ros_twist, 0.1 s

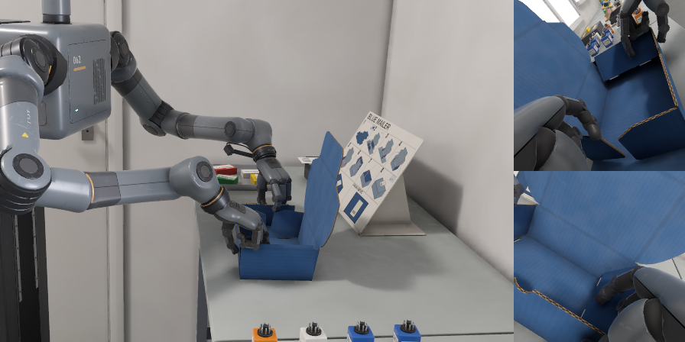R 530 -103 59, 1 18 -98, 97 25 5, 25, tips 23 29 122, 28 97 124, 6 44 73, -13 40 66. L 550 164 67, 8 -11 -99, -66 74 -14, 35, tips 17 -10 114, 27 -78 110, 6 -44 75, -13 -40 67. Base. Camera 764 -1369 600, -16 95 -27, 98 18 5

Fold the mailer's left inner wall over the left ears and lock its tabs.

right_twist: {linear: {x: 0.000, y: 0.000, z: 0.000}, angular: {x: 0.00, y: 0.00, z: 0.00}}
right_gripper: {position: 0.025}
right_thumb: {thumb_x: 0.000, thumb_y: 0.000, thumb_z: 0.000}
right_index: {index_x: 0.000, index_y: 0.000, index_z: 0.000}
right_middle: {middle_x: 0.000, middle_y: 0.000, middle_z: 0.000}
right_ring: {ring_x: 0.000, ring_y: 0.000, ring_z: 0.000}
left_twist: {linear: {x: -0.045, y: 0.055, z: -0.024}, angular: {x: -0.34, y: -0.18, z: -0.88}}
left_gripper: {position: 0.032}
left_thumb: {thumb_x: 0.000, thumb_y: 0.000, thumb_z: 0.000}
left_index: {index_x: -0.001, index_y: 0.024, index_z: 0.002}
left_middle: {middle_x: 0.000, middle_y: 0.000, middle_z: 0.000}
left_ring: {ring_x: 0.000, ring_y: 0.000, ring_z: 0.000}
cmd_vel: {linear: {x: 0.000, y: 0.000}, angular: {z: 0.00}}
